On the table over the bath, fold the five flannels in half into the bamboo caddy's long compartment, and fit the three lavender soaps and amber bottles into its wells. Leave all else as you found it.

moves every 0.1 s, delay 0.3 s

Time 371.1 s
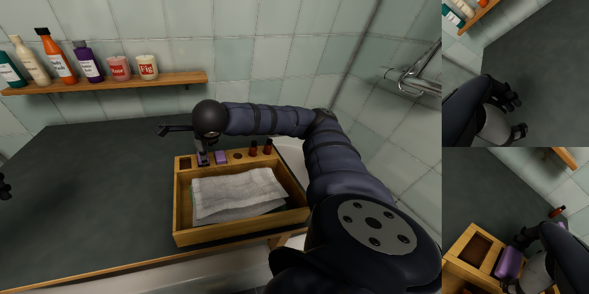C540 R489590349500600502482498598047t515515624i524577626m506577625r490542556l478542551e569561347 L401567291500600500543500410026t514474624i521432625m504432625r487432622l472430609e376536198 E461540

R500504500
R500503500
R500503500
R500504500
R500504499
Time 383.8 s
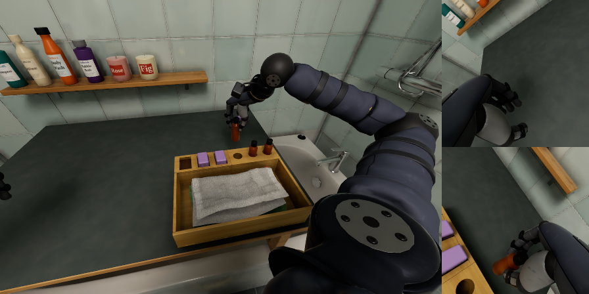C540 R517576366500600500437500578021t515528624i524563626m507563625r490543556l478541551e606552323 L401567291500600500543500410026t514474624i521432625m504432625r487432622l472430609e376536198 E461540

R503508487
R501506492
R500503496
R500500499500499500500
hold
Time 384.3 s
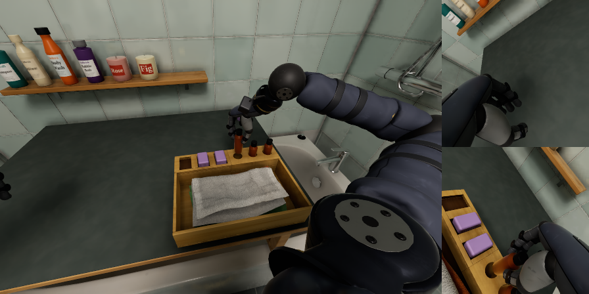C540 R518579355500600500435500576021t515528624i524563626m507563625r490543556l478541551e610550317 L401567291500600500543500410026t514474624i521432625m504432625r487432622l472430609e376536198 E461540

hold
R500501500
R500503500501500502500
R500505500
R500505499
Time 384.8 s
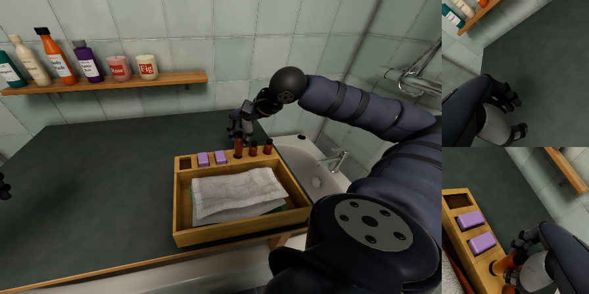C540 R518579354500600499434501575021t515528624i524563626m507563625r490543556l478541551e611550317 L401567291500600500543500410026t514474624i521432625m504432625r487432622l472430609e376536198 E461540

R500505499
R500505500
R500505500
R500505500
R500505500
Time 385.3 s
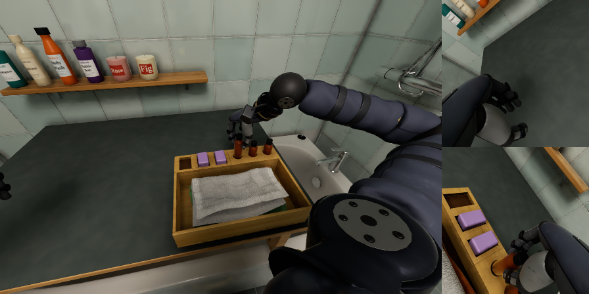C540 R518582354498600500434499575021t515528624i524563626m507563625r490543556l478541551e612549315 L401567291500600500543500410026t514474624i521432625m504432625r487432622l472430609e376536198 E461540

R500505500
R500505500
R501505500
R501505500
R500505500
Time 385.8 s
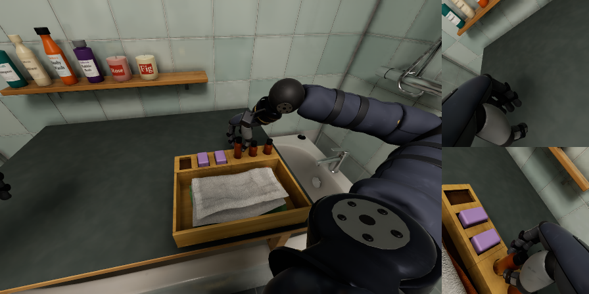C540 R518585354498600500434499575021t515528624i524563626m507563625r490543556l478541551e612549315 L401567291500600500543500410026t514474624i521432625m504432625r487432622l472430609e376536198 E461540

R499505500
R500505500
R500505499
R500505499
R500505500
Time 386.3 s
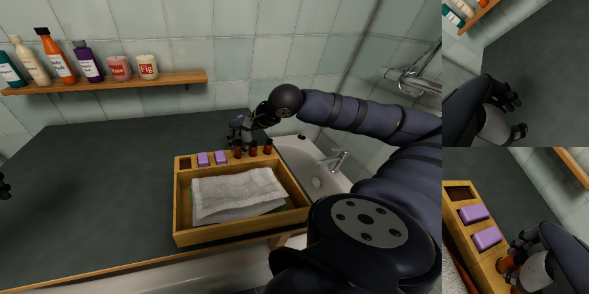C540 R518588354498600500434499575021t515528624i524563626m507563625r490543556l478541551e613549314 L401567291500600500543500410026t514474624i521432625m504432625r487432622l472430609e376536198 E461540

R500505500
R500504500
hold
R500500500
hold
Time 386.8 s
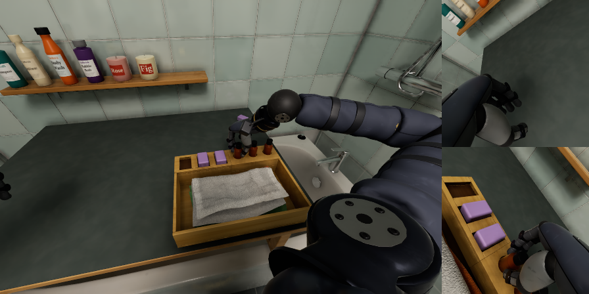C540 R518590354498600501434499575021t515528624i524563626m507563625r490543556l478541551e613549314 L401567291500600500543500410026t514474624i521432625m504432625r487432622l472430609e376536198 E461540

R500500500
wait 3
Rt500507499i500496499m499497499
Rt500501500i500499500m500499500
Rt500499500i500502500m500502500
Rt500498500i500503500m501503500
Rt500497500i500504500m500504500
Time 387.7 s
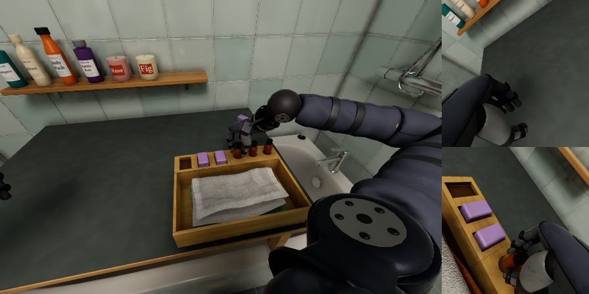C540 R518590354498600500434499575022t515527624i524563626m506563625r490543556l478541551e613549314 L401567291500600500543500410026t514474624i521432625m504432625r487432622l472430609e376536198 E461540

Rt500492500i500509500m500509500r500499502l500499501
Rt500494500r500498506l501497503
Rt500497500r500499505l501498505
hold
Rr500500502l500500502
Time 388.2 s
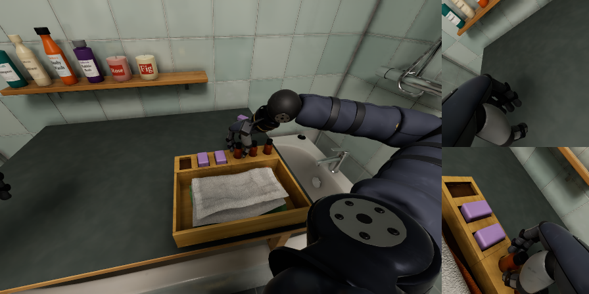C540 R518590354498600500434499575036t515521624i524571626m506571625r490542557l478541552e613549314 L401567291500600500543500410026t514474624i521432625m504432625r487432622l472430609e376536198 E461540

Rr500500502l500500502
Rr500500502
Rr500500502l501500502
Rr500500502
Rr500500502l500500502
R500497500t500499500m500501500
R500492500r500499501
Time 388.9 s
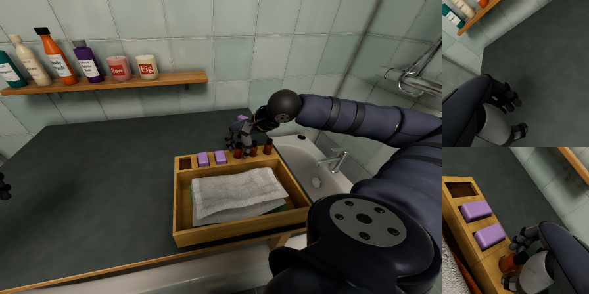C540 R518590354498600500434499575040t515519624i524574626m506574625r490541565l479539558e613549314 L401567291500600500543500410026t514474624i521432625m504432625r487432622l472430609e376536198 E461540

R500485500t500498500i500502500m500502500
R500478500m500502500
R500475502t500496500i500504500m500504500
R499475505499501499500
R499481512500501498500t500496500i500504500m500504500
R501491522m500502500
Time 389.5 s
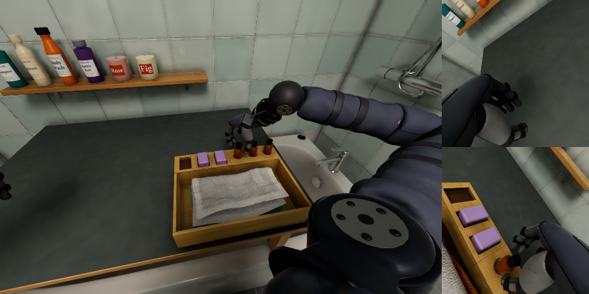C540 R518583354498600500434499575044t515518624i524576626m507576625r490540566l478539560e612549315 L401567291500600500543500410026t514474624i521432625m504432625r487432622l472430609e376536198 E461540

R505499532501499499500t500497500i500503500m500503500
R507501538501498500500
R507501540501498500500t500497500i500503500m500503500
R507500539501498500500
R507501537t500497500i500502500m500502500
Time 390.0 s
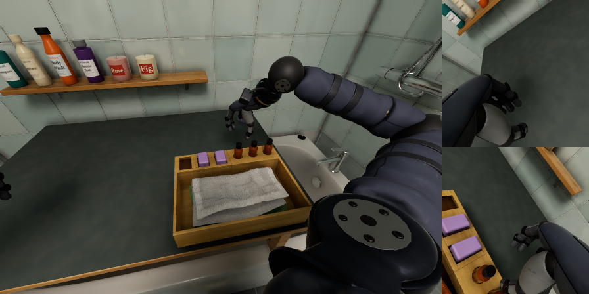C540 R519576366500600501434500575054t515513624i524581626m507581625r490540566l478539560e608551321 L401567291500600500543500410026t514474624i521432625m504432625r487432622l472430609e376536198 E461540

R507502536502499499500
R506503536502498499500i500501500m500502500
R506504536502498499500
R507506536502499499500t501499500i500502500
R507507535502499499500
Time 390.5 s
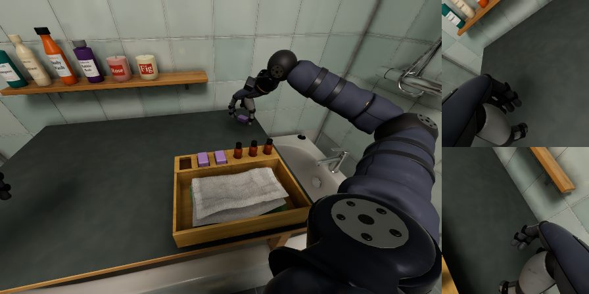C540 R523577387501600502431499573060t514509624i524584626m507584625r490540566l478539560e602554327 L401567291500600500543500410026t514474624i521432625m504432625r487432622l472430609e376536198 E461540

R507507535502499499500t500498500m500501500
R506508535502499499500
R506509535502499499500t500498500i500502500m500502500
R506511534502499499500e484504511
R506511532502499500500t500498500m500502500e484501511
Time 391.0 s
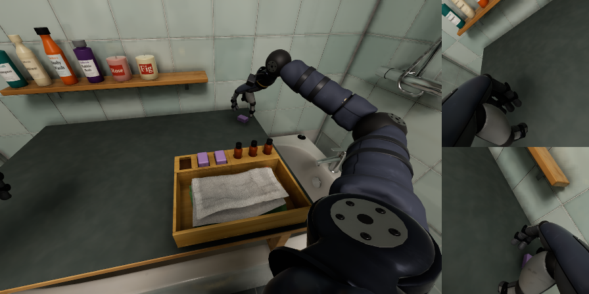C540 R527581407503600505429499571063t515508625i524586626m507586625r490540566l478539560e594557334 L401567291500600500543500410026t514474624i521432625m504432625r487432622l472430609e376536198 E461540

R506512531502499500500
R506513530502499499500i500501500
R505514528501499499500t500499500
R504515526501499500500
R504519524501499500500
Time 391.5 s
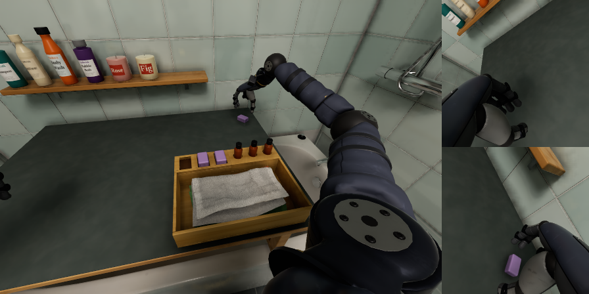C540 R530587425503600507428497569068t515505625i524588626m507588625r490540566l478539560e584559341 L401567291500600500543500410026t514474624i521432625m504432625r487432622l472430609e376536198 E461540

R503521522501499500500
R502523518500499500500
R502520514
R501515510501499499500
R501509505
